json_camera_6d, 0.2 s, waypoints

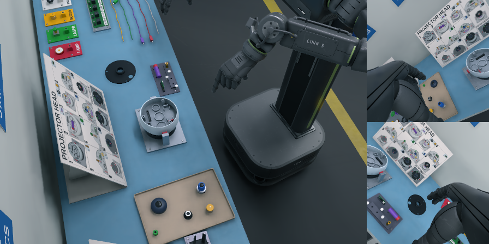R -21 -397 1365, 0 55 83, -89 38 -25, 81, tips 13 -11 103, 20 89 104, 5 90 105, -8 34 57, -18 32 51. L 128 -107 1095, 0 55 83, 89 -38 25, 61, tips 13 11 103, 13 -89 104, 5 -37 63, -8 -34 56, -18 -33 50. Base. Camera 1202, 0 -55 -83
{"right": {"position": [-0.021, -0.397, 1.365], "rotation": [0.453, 0.743, -0.493, -0.891, 0.380, -0.247], "gripper": 0.081, "thumb": [0.013, -0.011, 0.103], "index": [0.020, 0.089, 0.104], "middle": [0.005, 0.090, 0.105], "ring": [-0.008, 0.034, 0.057], "little": [-0.018, 0.032, 0.051]}, "left": {"position": [0.128, -0.107, 1.095], "rotation": [-0.455, -0.742, 0.492, 0.891, -0.381, 0.248], "gripper": 0.061, "thumb": [0.013, 0.011, 0.103], "index": [0.013, -0.089, 0.104], "middle": [0.005, -0.037, 0.063], "ring": [-0.008, -0.034, 0.056], "little": [-0.018, -0.033, 0.050]}, "base": [0.000, 0.000, 0.000]}

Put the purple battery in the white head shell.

{"right": {"position": [-0.022, -0.396, 1.365], "rotation": [0.453, 0.743, -0.492, -0.892, 0.379, -0.247], "gripper": 0.081, "thumb": [0.013, -0.010, 0.103], "index": [0.020, 0.089, 0.104], "middle": [0.005, 0.090, 0.105], "ring": [-0.008, 0.033, 0.056], "little": [-0.018, 0.033, 0.050]}, "left": {"position": [0.127, -0.106, 1.095], "rotation": [-0.455, -0.742, 0.492, 0.890, -0.381, 0.248], "gripper": 0.061, "thumb": [0.013, 0.010, 0.103], "index": [0.013, -0.089, 0.104], "middle": [0.005, -0.036, 0.063], "ring": [-0.009, -0.034, 0.056], "little": [-0.018, -0.033, 0.050]}, "base": [0.048, 0.038, -0.044]}
